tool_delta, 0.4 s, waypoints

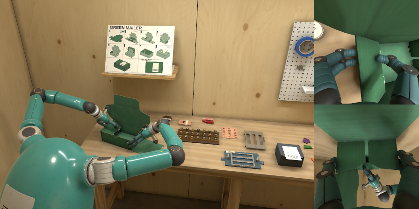R -143 993 1426, -69 62 38, -47 1 -88, 126, tips 0 -77 143, 12 77 144, -12 79 142. L -300 991 1544, 48 81 33, 77 -21 -60, 40, tips 0 29 130, 12 -29 131, -12 -27 130. Base. Camera 1863, -1 47 88, 100 2 0

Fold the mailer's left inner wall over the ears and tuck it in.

R501500502500500500500t500500501i500498502m500500501 L499497507506504498488t500492498i500506498m500505499 B500500500
